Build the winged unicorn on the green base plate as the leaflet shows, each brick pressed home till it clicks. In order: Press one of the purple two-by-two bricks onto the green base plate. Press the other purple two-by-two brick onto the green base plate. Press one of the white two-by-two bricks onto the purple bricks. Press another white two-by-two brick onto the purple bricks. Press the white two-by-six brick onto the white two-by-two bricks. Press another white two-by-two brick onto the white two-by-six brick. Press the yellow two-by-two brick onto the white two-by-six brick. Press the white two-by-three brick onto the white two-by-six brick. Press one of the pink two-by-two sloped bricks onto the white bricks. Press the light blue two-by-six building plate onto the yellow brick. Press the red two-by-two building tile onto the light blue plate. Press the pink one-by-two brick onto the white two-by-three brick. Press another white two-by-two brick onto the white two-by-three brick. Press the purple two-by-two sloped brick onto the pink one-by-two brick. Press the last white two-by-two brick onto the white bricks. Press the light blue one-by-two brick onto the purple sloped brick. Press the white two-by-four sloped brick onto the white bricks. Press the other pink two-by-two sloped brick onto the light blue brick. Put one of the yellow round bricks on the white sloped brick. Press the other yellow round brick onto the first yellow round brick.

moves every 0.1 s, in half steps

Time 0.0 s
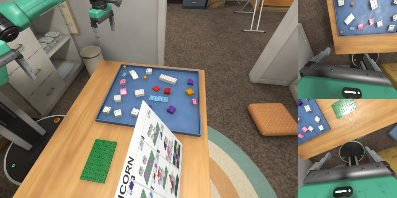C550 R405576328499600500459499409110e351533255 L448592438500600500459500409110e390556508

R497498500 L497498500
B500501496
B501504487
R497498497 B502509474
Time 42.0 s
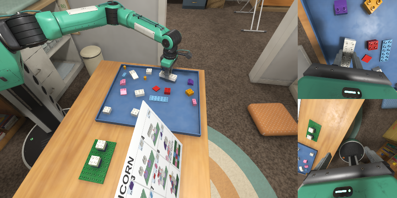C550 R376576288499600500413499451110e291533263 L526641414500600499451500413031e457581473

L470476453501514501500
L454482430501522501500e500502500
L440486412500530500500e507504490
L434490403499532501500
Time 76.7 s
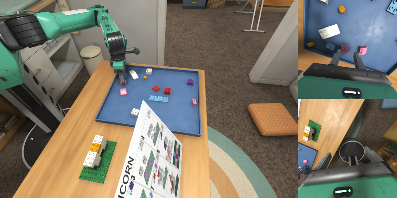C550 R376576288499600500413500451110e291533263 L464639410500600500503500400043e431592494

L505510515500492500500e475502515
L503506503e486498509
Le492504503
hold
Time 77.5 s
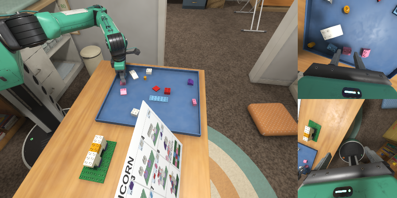C550 R376576288499600500413499451110e292533263 L464642412500600500506500400043e428593496

L501548501
L503546500500500500500e488504508
L503528500e486510506
Le489504506
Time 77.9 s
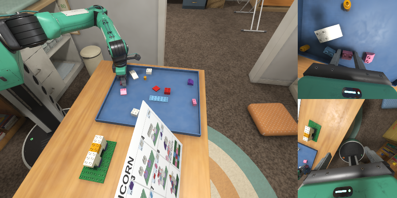C550 R376576288499600500413499451110e291533263 L464649412500600500506500400043e428593496

hold
L501504499500500500460
L503504500500500500460
L503504500500500500463
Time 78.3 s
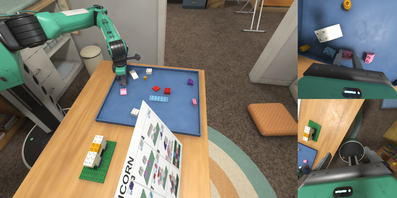C550 R376576288499600500413499451110e291533263 L464649412500600500506500400031e428593496

hold
hold
hold
L503488500
L503472497
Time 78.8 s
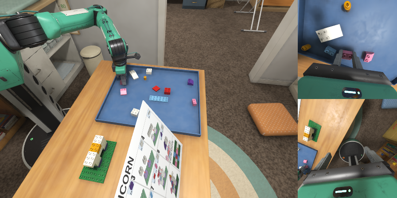C550 R376576288499600500413499451110e291533263 L464647412500600500506500400031e428592496

L501464496501502501500e496502502
L501462487501506501500e504502498
L499462466500518500500e525494485
L495466441499532501500e547484473
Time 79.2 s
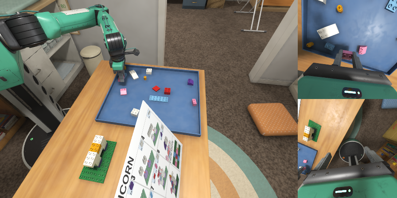C550 R376576288499600500413499451110e291533263 L463638407500600500496500400031e432592494

L493470411499550501500e576476448
L487474387500562500500e598464424
L484476376500568500500e605452401
L484476373499570501500e599444390
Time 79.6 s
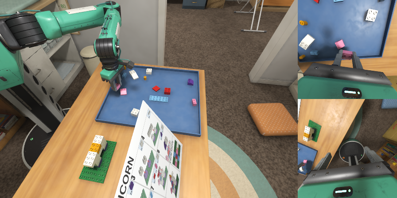C550 R376576288499600500413499451110e292533263 L460631382500600501451501413031e453583477

L484478370499572501500
L484480370499572501500
L485482372499572501500
L485484372499572501500e549436362
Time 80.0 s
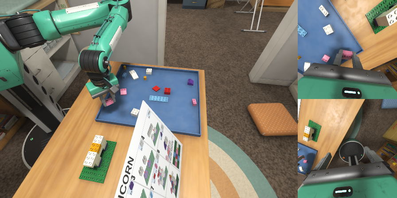C550 R376576288499600500413499451110e291533263 L456627358500600501416500446031e471569449

L484488370499572499500e537440360
L484490373499570499500e523450360
L486498386499564501500e513466378
L491504401499556501500e503476394
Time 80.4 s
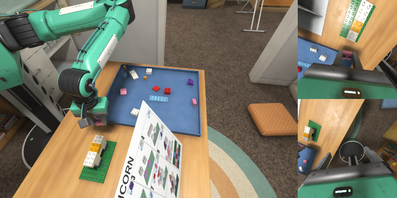C550 R376576288499600500413499451110e291533263 L451624330500600501400500496031e477559419

L493514431499540501500
L499522460499522499500
L504516481499510499500
hold
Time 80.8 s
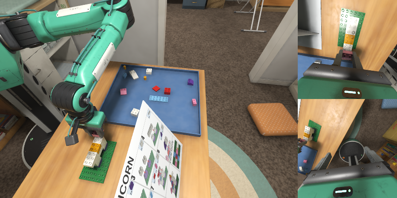C550 R376576288499600500413499451110e292533263 L450627320500600500402500518031e477558408

L503504500
hold
hold
L504508498499500501500
L506512497
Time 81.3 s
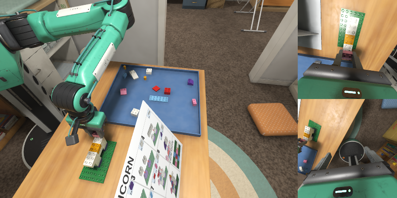C550 R376576288499600500413499451110e291533263 L450627320500600500402500518031e477558408

L505514494499500501500
L503514494
L501510496
hold
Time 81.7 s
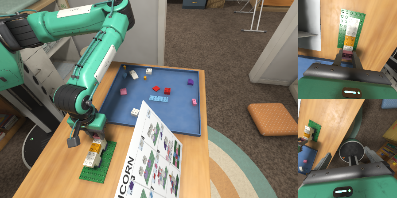C550 R376576288499600500413499451110e292533263 L450629319500600499402500518031e477559407

hold
L503510500
L503514500
L506518500
L506518500
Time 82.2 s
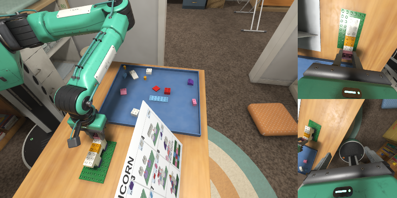C550 R376576288499600500413500451110e292533263 L450630319500600499402500518031e477559407

hold
hold
L504512501
L503506500501500501510
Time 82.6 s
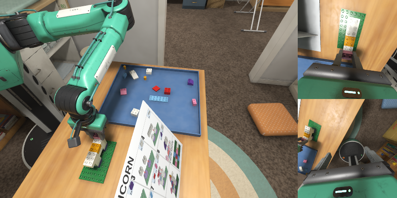C550 R376576288499600500413500451110e292533263 L450630319500600499402500518031e477559407

L503504500500500500509
L503504500500500500500
hold
L501500499
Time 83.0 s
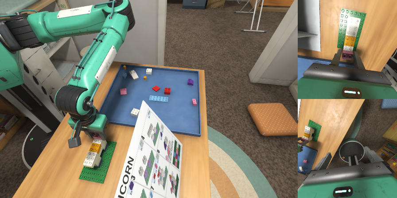C550 R376576288499600500413499451110e292533263 L450630319499600499402500518040e477559407

L503486497
L504472498
L504464501e497478506
L507464507500500500540
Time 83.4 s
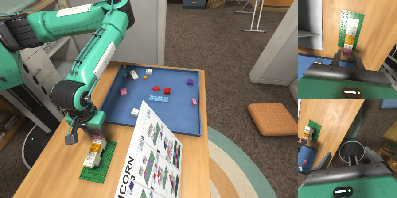C550 R376576288499600500413499451110e291533263 L450625319499600499402500518040e477557408

L525472520500500500540
L541484538501500501540
L560494559501500501540
L576502574500498500527
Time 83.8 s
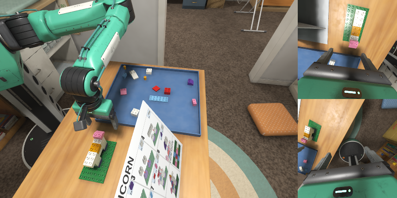C550 R376576288499600500413500451110e292533263 L459619327499600499402499518103e477558419

L584512583e491522592
L587518586e486524588
L586526583e483528583
L585534585
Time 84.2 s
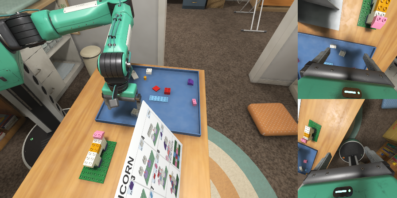C550 R376575288499600500413500451110e291533263 L477622346499600499401500517110e474564439

L587538586503500500500
L587542586
L587544586
L585544585501498499500
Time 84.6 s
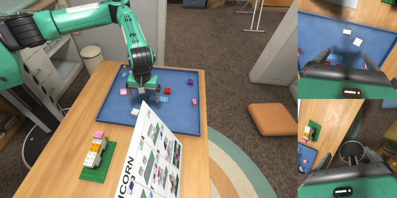C550 R376576288499600500413500451110e291533263 L493629363499600500401499517110e469571453

L576542576
L566540564
L548534545
L529528527
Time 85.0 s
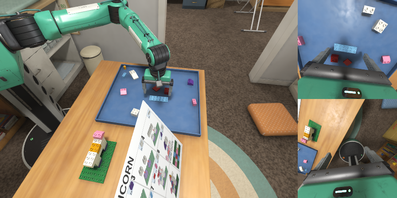C550 R376576288499600500413499451110e291533263 L510638379500600500401500516110e466573459

L515518511
hold
hold
hold
hold
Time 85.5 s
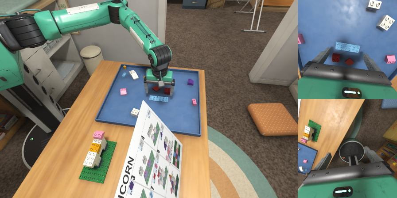C550 R376576288499600500413499451110e291533262 L511640381500600500401500516110e466574459

L501524496
L501544493
L501554493
L503552497
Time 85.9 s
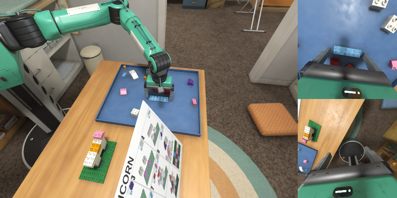C550 R376576288499600500413499451110e291533263 L511648380500600500401500516110e467573457

L501534501
L503512500
hold
L504504498500500500460
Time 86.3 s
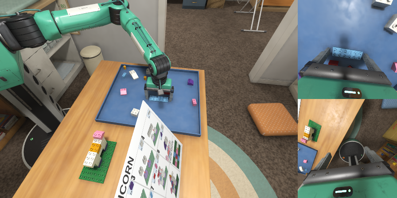C550 R376576288499600500413499451110e291533263 L511650380500600500401500516110e467573457

L503504500500500500460
L503504500500500500460
L501504499500500500490
L503504497500500500490
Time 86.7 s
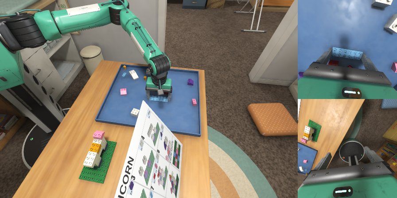C550 R376576288499600500413499451110e291533263 L511650380500600500401500516095e467573457

L504506498500500500490
L503506500
hold
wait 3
L504490498
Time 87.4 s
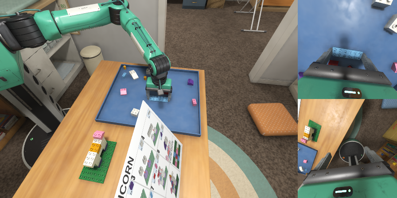C550 R376576288499600500413499451110e291533263 L511650380500600500401500516095e467573457

L503474497
L500464497
L493460493
L475458480
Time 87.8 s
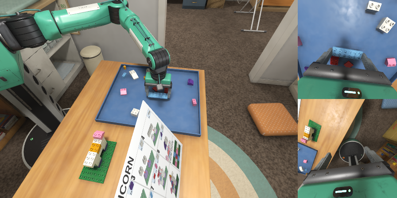C550 R376576288499600500413499451110e291533263 L509641379501600500401501516095e466573458

L455458463
L431460444500500503500
L414462428
L406462418
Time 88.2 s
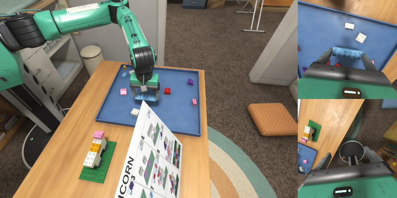C550 R376576288499600500413499451110e291533263 L492631366500600500401500516095e468572455

Re486498498 L408464411e522474447
L410466406500502500500e526464431
L410466400e527460416
L414474398e523456404
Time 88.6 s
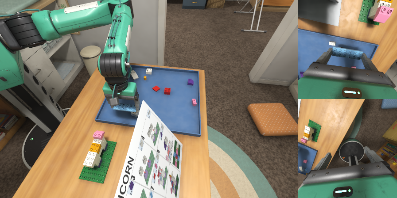C550 R376575288499600500413499451110e291533263 L472623345501600501401501517095e474565440

L423480395
L428486392
L431494392
L440504400499502501500e499470390
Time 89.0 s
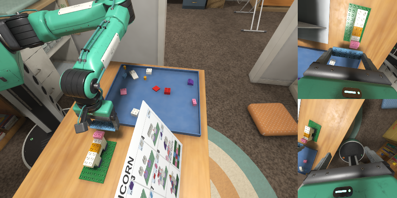C550 R376576288499600500413499451110e291533263 L455620322500600501401500517095e477557415

L453510413e492474400
L471516437
L483522462
L494516483
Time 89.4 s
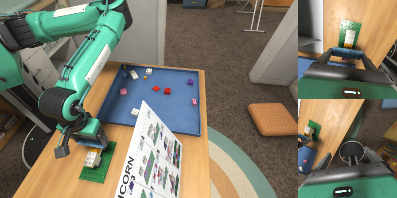C550 R376576288499600500413499451110e292533263 L448623310500600501402500517095e475555399

hold
hold
L504504498
L504506498
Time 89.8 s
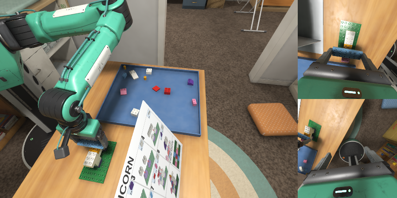C550 R376576288499600500413499451110e291533263 L449623310500600500402500517095e475555398

L503512500
L503520500
L504530498501500501500
L503534497
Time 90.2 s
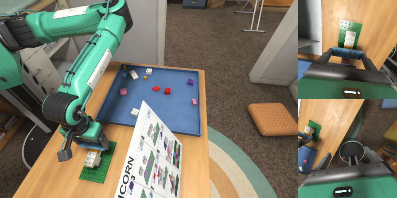C550 R376576288499600500413499451110e291533263 L449627310499600501402499517095e475556398

L501528496
L501518493
L501510496
hold
hold
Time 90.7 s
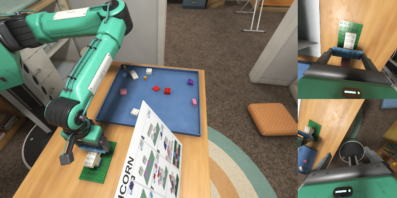C550 R376576288499600500413499451110e292533263 L448630309499600501401499517095e476558396

hold
L503510500
L506518500
L506522500
L504526501
hold
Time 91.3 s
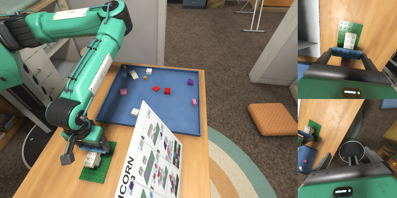C550 R376575289500600500413500451110e292533263 L448631309499600500402499517095e476559396

hold
L504514501
L504506498500500500510
L503504500500500500509
L503504500
